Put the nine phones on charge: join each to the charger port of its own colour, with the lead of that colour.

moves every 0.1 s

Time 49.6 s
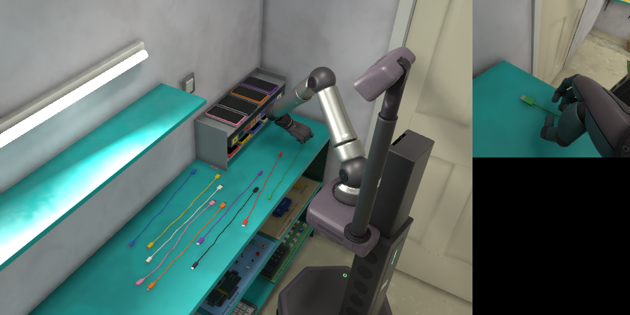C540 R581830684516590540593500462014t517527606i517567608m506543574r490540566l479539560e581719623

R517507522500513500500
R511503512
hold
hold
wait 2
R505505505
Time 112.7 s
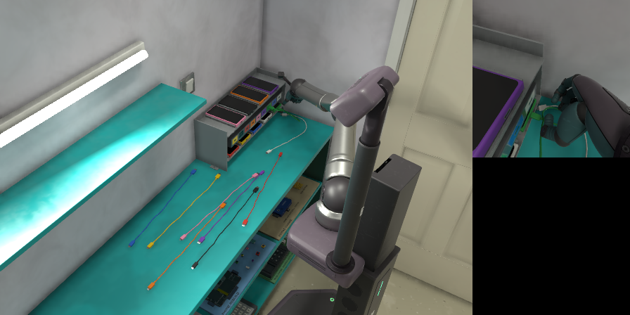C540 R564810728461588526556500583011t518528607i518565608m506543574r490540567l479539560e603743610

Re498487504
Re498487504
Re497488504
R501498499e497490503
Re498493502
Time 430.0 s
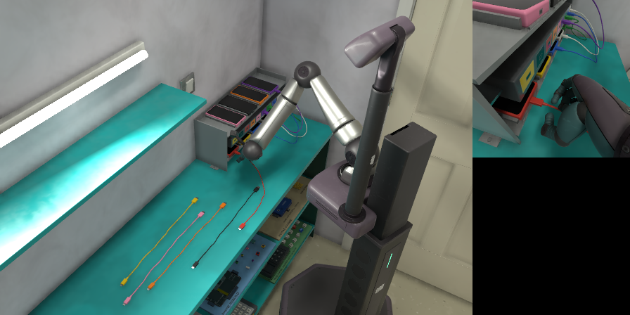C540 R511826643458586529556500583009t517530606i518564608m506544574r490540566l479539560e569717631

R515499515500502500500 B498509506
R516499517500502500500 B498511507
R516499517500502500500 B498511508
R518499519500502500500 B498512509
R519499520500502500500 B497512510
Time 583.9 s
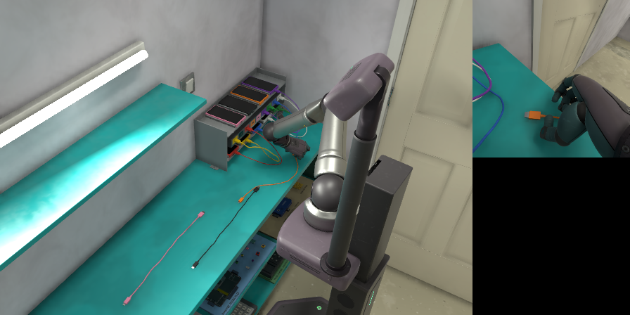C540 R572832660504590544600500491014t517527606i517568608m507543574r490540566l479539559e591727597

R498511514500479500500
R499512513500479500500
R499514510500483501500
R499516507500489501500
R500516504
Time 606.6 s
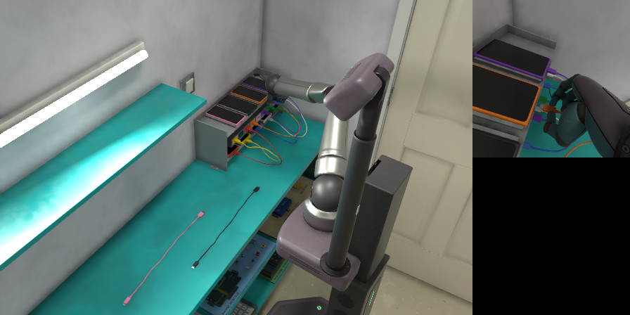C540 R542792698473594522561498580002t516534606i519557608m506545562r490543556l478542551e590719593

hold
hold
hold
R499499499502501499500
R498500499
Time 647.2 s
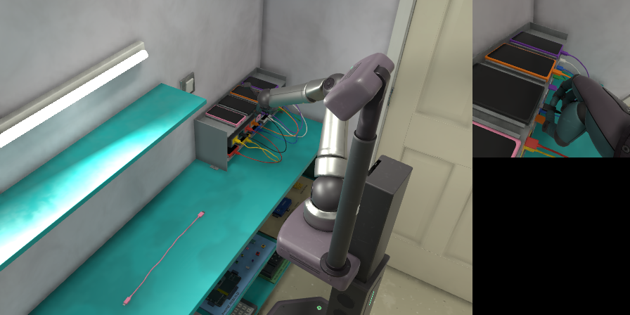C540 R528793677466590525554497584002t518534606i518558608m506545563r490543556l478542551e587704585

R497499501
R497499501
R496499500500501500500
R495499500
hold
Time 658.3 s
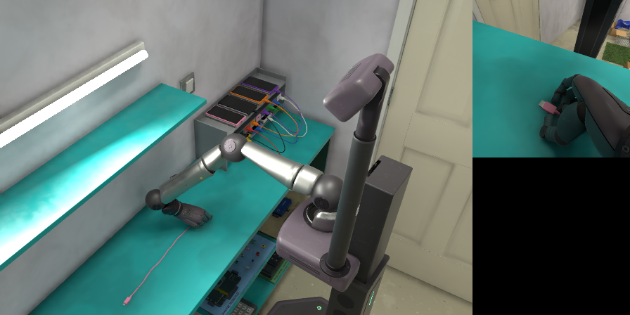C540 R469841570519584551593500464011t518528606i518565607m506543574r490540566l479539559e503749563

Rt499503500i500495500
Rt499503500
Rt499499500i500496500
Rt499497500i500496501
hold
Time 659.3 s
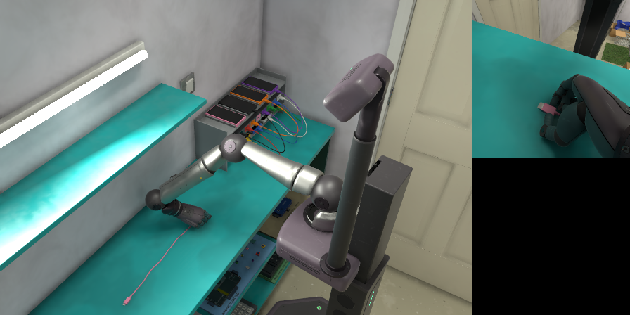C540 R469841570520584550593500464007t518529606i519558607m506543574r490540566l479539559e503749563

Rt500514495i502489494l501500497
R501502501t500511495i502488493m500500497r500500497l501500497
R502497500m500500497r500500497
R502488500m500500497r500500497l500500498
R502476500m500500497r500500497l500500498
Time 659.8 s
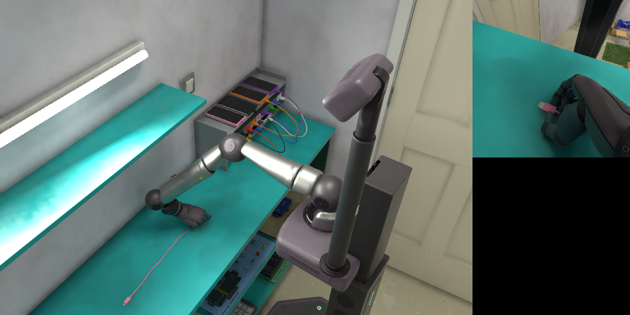C540 R469841570519584551593500464004t518532606i518559608m506543569r490540561l479539555e503748563

R502471500t500508495i503488493m500500497r500501497l500501498
R501478500t499503497i501492496m500500497r500501497l500501498
Rt499501498i499494496m500500497l500501498
R501496500t500501498r500501498
Ri501493496m500501498l500501499
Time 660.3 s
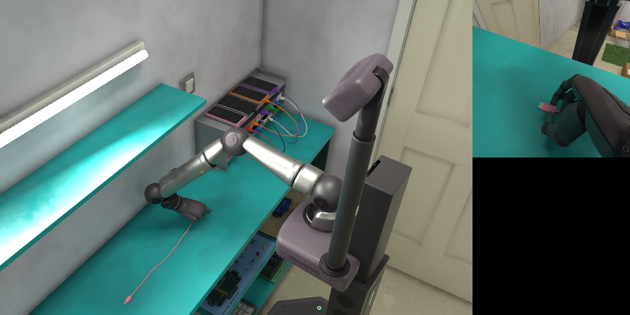C540 R469833570519584551593500464005t518532606i518559608m507543564r490541557l478541552e504743564

Ri501494497r500501499
hold
hold
Rm500501500r499502499
R502500501
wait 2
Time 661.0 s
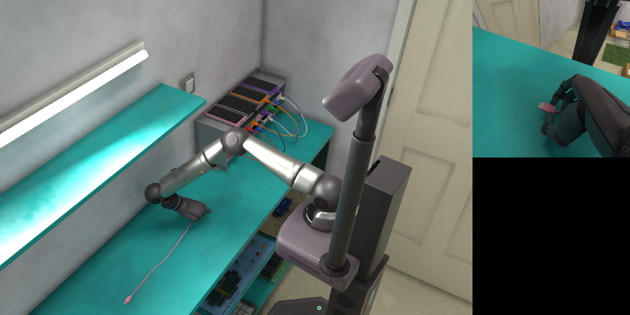C540 R470833570519584551593500464006t518532606i518559608m506545563r490543556l478541551e504743564

R516494506500499500500
R530489512
R543483518500498500500
R547482520500498500500
R548482520500497500500
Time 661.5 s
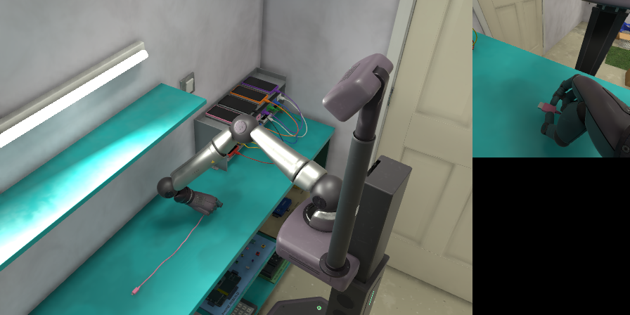C540 R482829576518584552594500466006t518532606i518559608m506545563r490543556l478541551e511735571

R548482520500497500500
R548482521500497500500
R549481521
R549482523500497500500
R550482525500497500500
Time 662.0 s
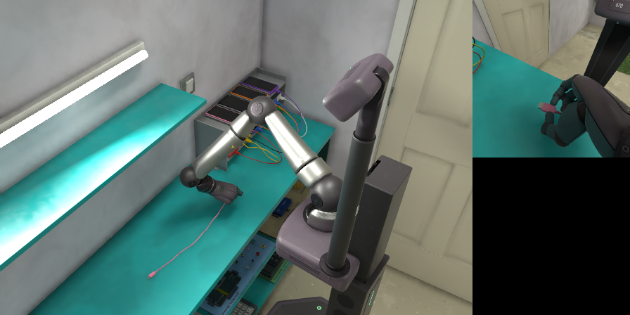C540 R501822584516584552596501470006t518532606i518559608m506545563r490543556l478541551e525721578

R552483528500495500500
R554483530500495500500e544471511
R555483532500494499500e546471509
R556483533500494499500
R555484533500494500500
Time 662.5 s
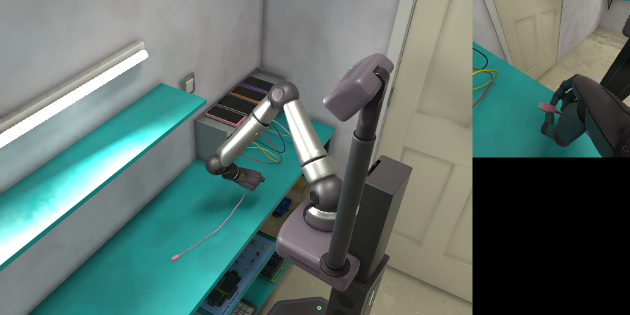C540 R522815596512584553598500478006t518532606i518559608m506545563r490543556l478541551e543709582

R555484534501494500500
R555484534501494500500
R555484535500493499500
R552485538500492500500e545477492
R549486542500491500500e543481491
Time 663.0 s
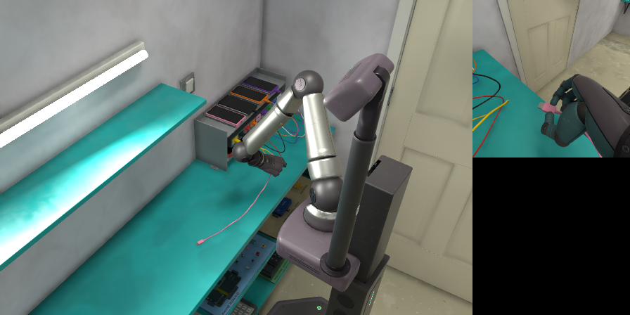C540 R544809610507584554599500487006t518532606i518559608m506545563r490543556l478541551e561698579

R544489547500490500500e539485492
R540491551500488500500e535488493
R537492554501487500500i501493496e532491494
R536492555501487500500t500504498i502492496e530494495
R536492555501487500500t500506497i502490495e529496495
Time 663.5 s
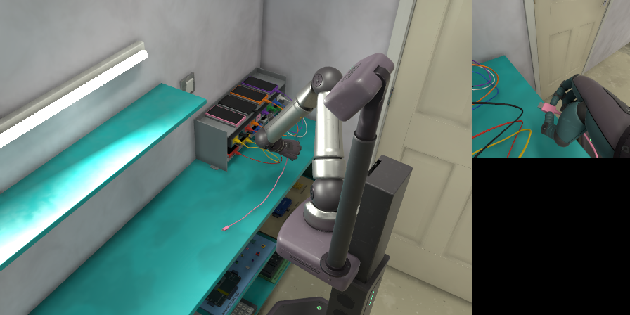C540 R559806631497584555600500504005t518532606i519559608m506545563r490543556l478541551e576693577

R535492555500487500500t500507496i502489494e528498496
R533492556500486500500t500508495i502488493e526501498
R528493556501486500500t500510494i503486491e523503501
R518495550501483500500
R506498542501480500500
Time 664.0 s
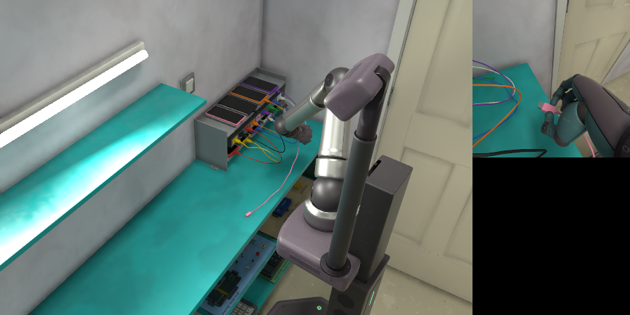C540 R570804653487584553597500524005t519532606i518559608m506545563r490543556l478541551e586693576

R494500535501477500500
R486501532501476500500
R481502530500475500500
R479502530500475500500
R478502529500475500500
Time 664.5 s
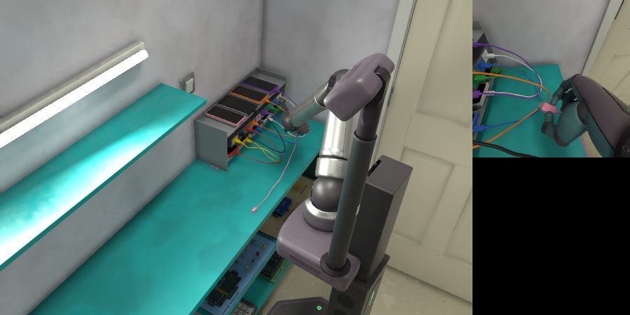C540 R564805666470584546584500554005t519532607i518559608m506545563r490543556l478541551e589696578

R477503528501476500500
R476504527501478500500e508515512
R475503525501480500500
R472504524500484501500
R470504522500487501500
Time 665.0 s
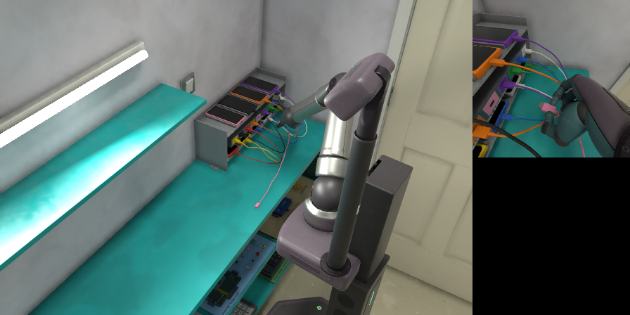C540 R553807677458584536565500576005t519532607i518559608m506545563r490543556l478541551e591701582

R468505521500489500500t500511494i502486493
R468505519501490500500t500507496i502490496m500500499l500501499
R468505519501491500500t500505497i498492496
R470505517501492500500
R478503513e489513509
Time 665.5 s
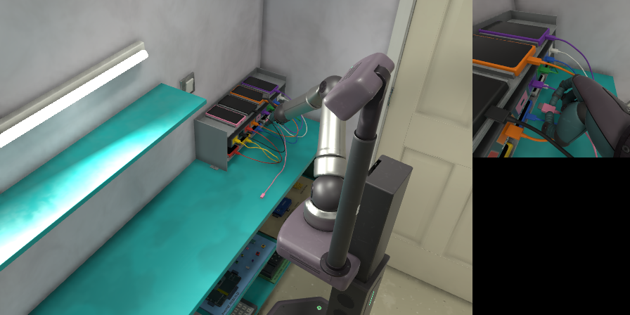C540 R540809685454584530555500584005t518532607i519559609m506545562r489543555l478542550e585707588

R488501507500497500500
R496499502
hold
hold
hold
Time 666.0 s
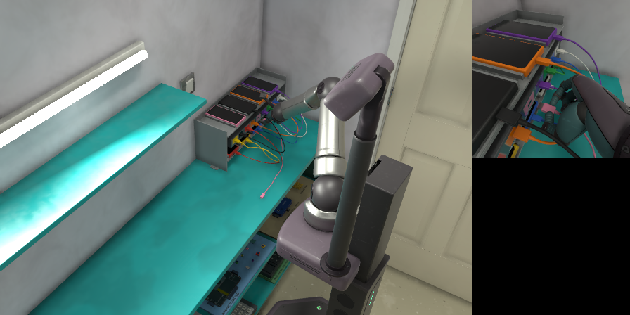C540 R538809686453584529553500585005t518532607i518559609m506545562r489543555l478542550e583709589

hold
hold
R500499497
hold
hold
Rt499505497m500500501
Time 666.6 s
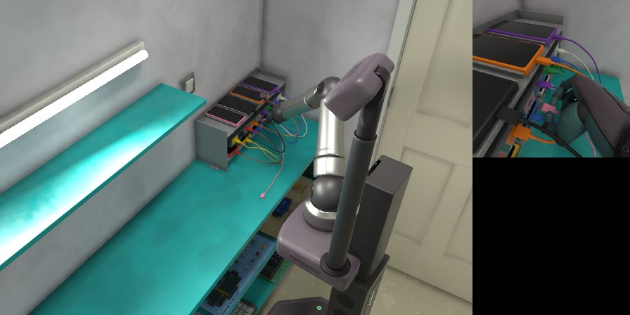C540 R538809686453584529553500585005t518532607i518559609m507545562r489543555l478542550e583709589

hold
hold
hold
R499498501500497498500
R498496504500495497500
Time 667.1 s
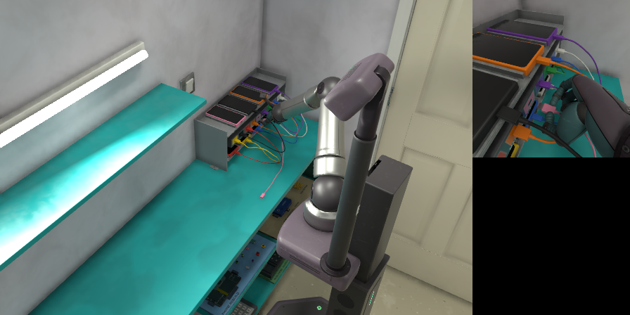C540 R538809686454584528552500585005t517532607i518559609m506545563r489543555l478542550e583709589

R495496506
R492497506
R491498503t501506497i502490496
R494499500
hold
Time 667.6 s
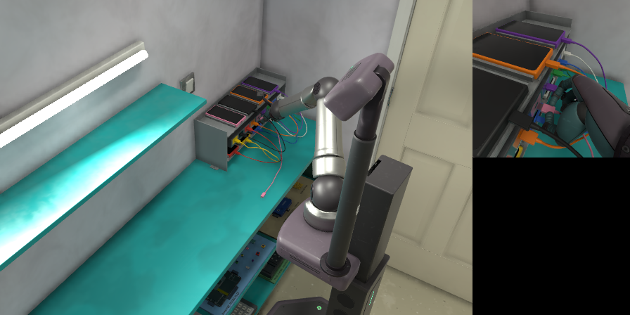C540 R536809688454585527549499587005t518532607i519558610m506545563r489543555l478542550e580710590

hold
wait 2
R499498499500503499500
R499498499499506498500
R498498499499506498500
R498499500
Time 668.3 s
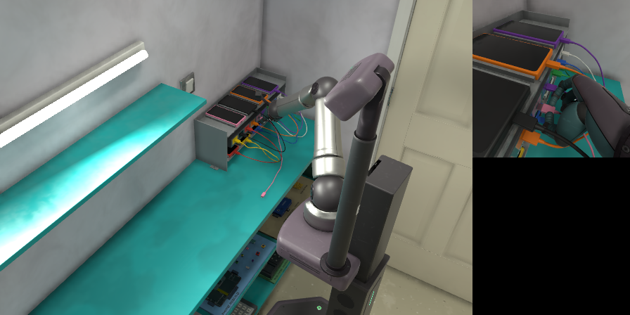C540 R535808688457586528553499585005t518532607i520558610m506545563r489543555l478542550e578709590

R497499500500502499500
R497499501
R496499500
R496499500t501507496i501490494
R496499500500501500500t501508495i501489493
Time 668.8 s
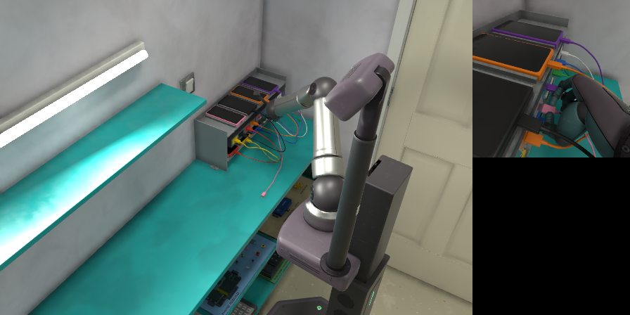C540 R534809689458586529555498584005t517532607i520558610m506545563r489543555l478542550e577710590

Rt501510494i501488492
Rt501511494i501486491
Rt502512493i503485490
Rt502514492i502484489
hold
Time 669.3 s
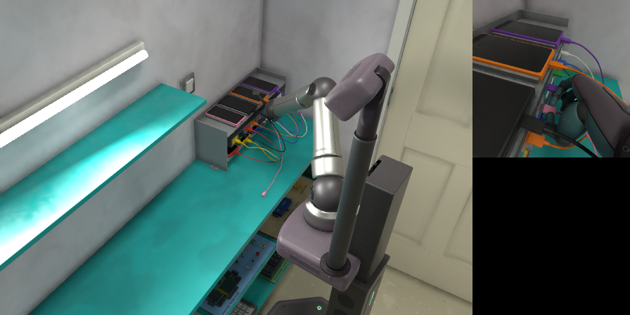C540 R534809689458586529556499583005t516532607i518558609m506545563r489543555l478542550e576710590

hold
R500498499500499500500
R500498500498495500500t504521486i505477484r500500501l501499501
R500498501496492500500t505528480i507472477
R499497502t505529479i507472476
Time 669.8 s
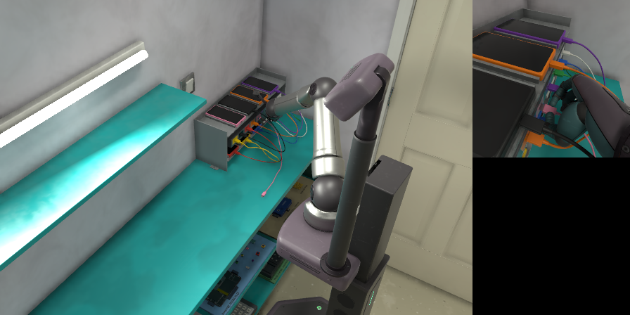C540 R534809689458587526553500585005t517532607i518558609m506545563r490543556l478542551e578710590

R496498502t505529478i507471475
R493498501500499500500r500500499
R491498501500501500500
hold
R492498500
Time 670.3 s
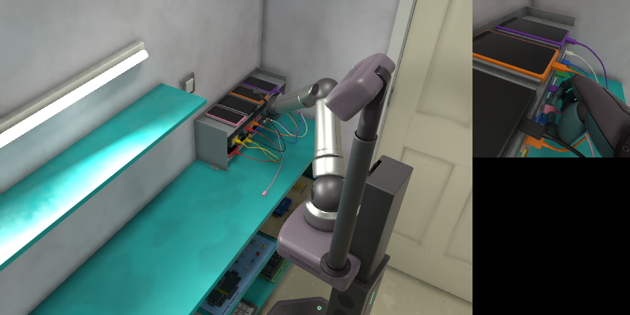C540 R534808689457587524551502586004t515534607i518559610m506545563r490543556l478541551e579711591

hold
hold
R493498498500505500500
R492498497500509499500
R491498497500510499500
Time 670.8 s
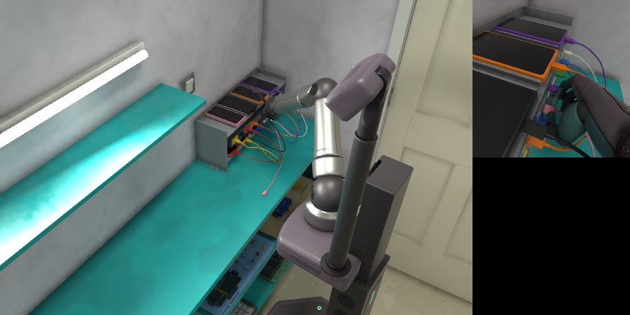C540 R533808689459588525555501584004t515534607i518560610m506545563r490543556l478541551e577711591

R490498498
hold
hold
Rt507526481i508468473
R496500499
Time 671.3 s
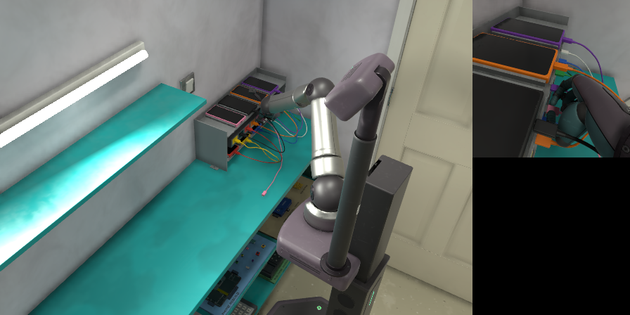C540 R532808689461588528560501580003t516535606i518561610m506545563r490543556l478541551e574711591

Rt505527480
hold
hold
hold
hold
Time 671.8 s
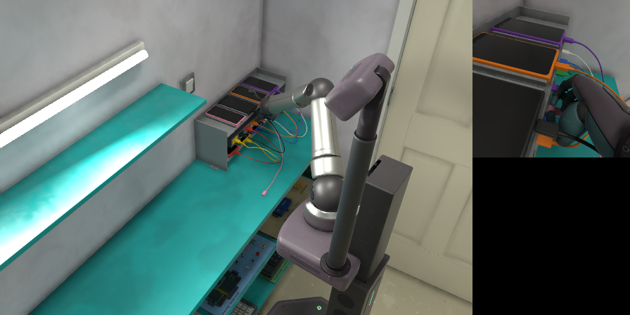C540 R531808690461588528560501580003t516535606i518561610m506545563r490543556l478541551e574711591

R498499499498498502500i508468474
R499498500496497503500t505524484i507472479m500499501r500500501l500500501
R499498500496496503500t503512493i503485490m500499505r500497503
R499498500t502499500i501500497m500497508r500497506l500499505
Rt501495501i499504498m500499508r500499505l501498507
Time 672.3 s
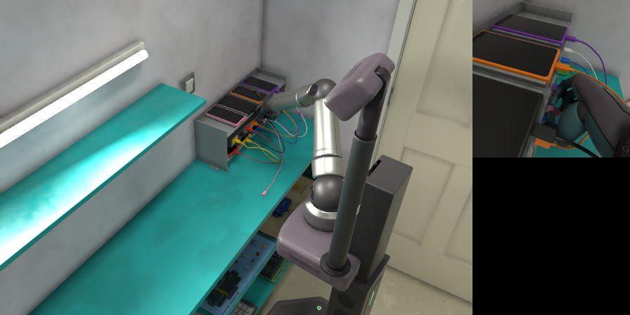C540 R531808690458588523557506582003t517534607i519560608m506543569r490540561l478540555e578712591

Rt501495501i499505498m500500506r500500504
Rt500496500i498505500l501499503
R502498498t500499499i499501500r500500502
R506497496r500500502l500500501
R511496493i500499500r500500502
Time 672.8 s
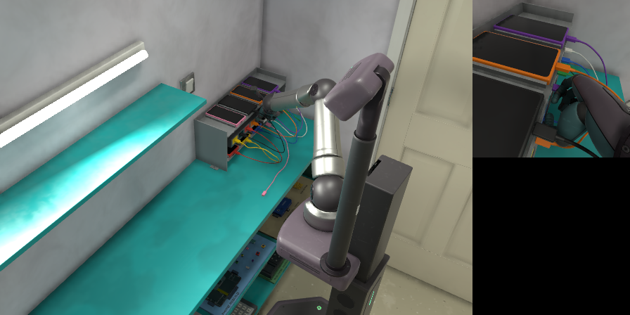C540 R532808689458588523556506582010t517529606i518565608m507543574r490540565l479539559e578712591

R517498489r500500502
R520501486
R516502489
R509501493
hold
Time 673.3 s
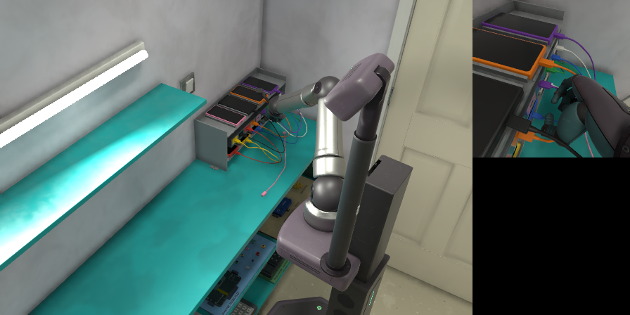C540 R537808686458588523557506582010t517529606i518564608m507543574r490540566l478539560e581709589

hold
hold
hold
R513497491500502499500
R526495483500504499500
R537493476500506498500
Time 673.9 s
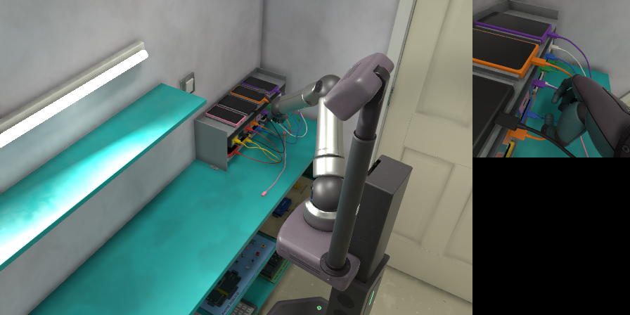C540 R542807683459588524559505581010t517529606i518564608m507543574r490540566l478539560e581706588

R540493473500507498500t500497500i500503500
R539493472500510498500
R538492470499513499500
R536491468500517499500
R535491465500521500500
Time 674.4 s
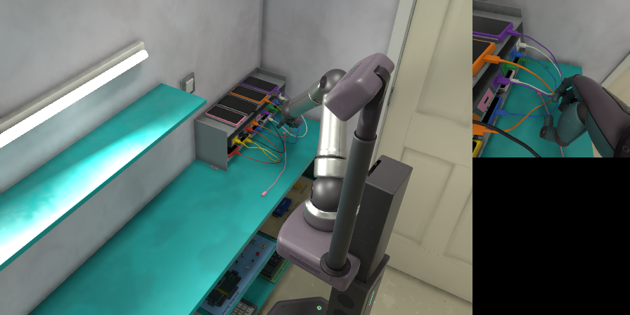C540 R557805672465589530571505570014t518527606i518567608m506543574r490540566l478539560e583697580

R533491464500523499500
R531491463500525499500
R526493462500525499500
R519495459500525500500
R507500453500525499500
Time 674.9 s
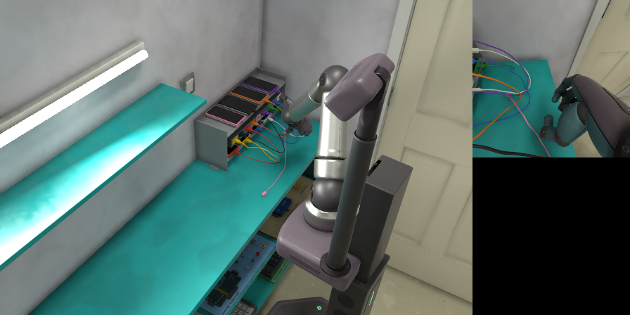C540 R568802657477589540590504542014t518527606i518567608m506543574r490540566l478539560e581689572

R495504447500525499500
R484509441500525499500
R476511439500525499500
R472513437499525499500
R470514437499525499500e473507506
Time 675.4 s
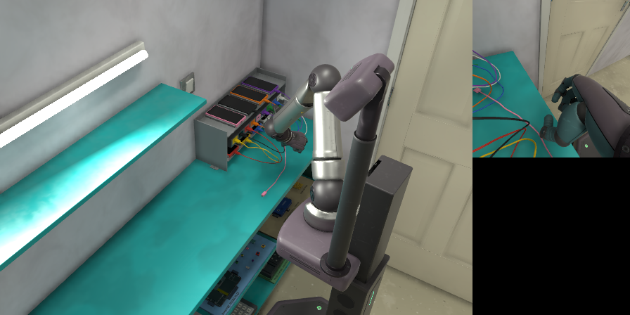C540 R562805635493589546600503509014t518527606i518567608m506543574r490540566l478539560e572687570

R469515438499525499500
R468516439499525499500
R465518443499525499500
R461521447499524500500
R456524453498524500500
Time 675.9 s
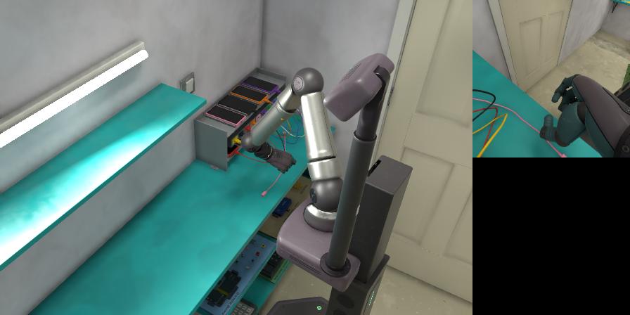C540 R548812612510589545597502475014t518527606i518567608m506543574r490540566l478539560e560692574

R453527457498524500500
R452529461498524500500
R455531464498523500500
R465535473498518500500
R477537483499512500500
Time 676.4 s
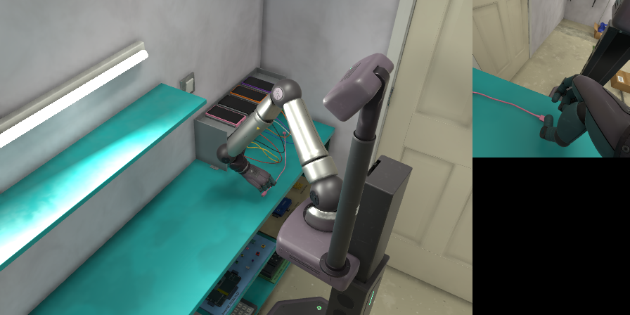C540 R531825598523590538585501447014t518527606i518567608m506543574r490540566l478539560e544706581

R488528492499507500500
R495516497
hold
R501501500
hold
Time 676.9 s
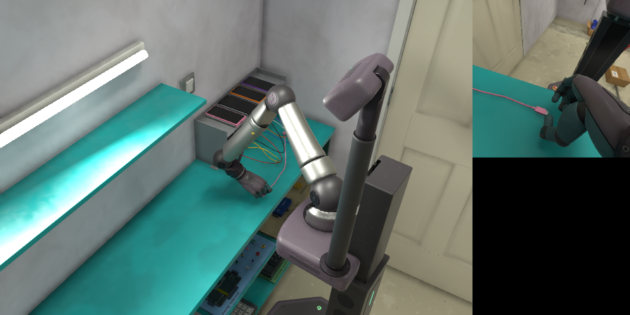C540 R529830597525590536583500444014t518527606i518567608m506543574r490540566l478539560e540713583

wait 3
R501500500
hold
hold
R506506504t500501500i500499500
R510512508
R514517510
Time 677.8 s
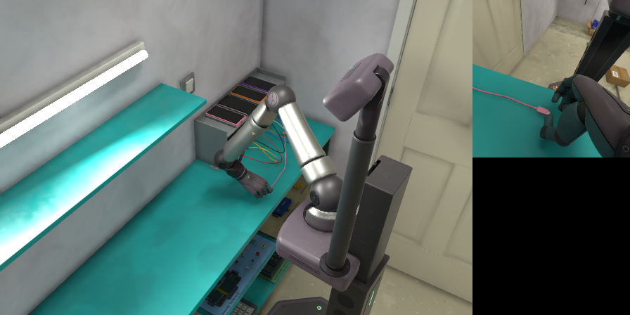C540 R530832598525590536583500444013t518527606i518567608m506543574r490540566l478539560e541714584

R513519510
R510519506
R506518503
R503516501
R501513500
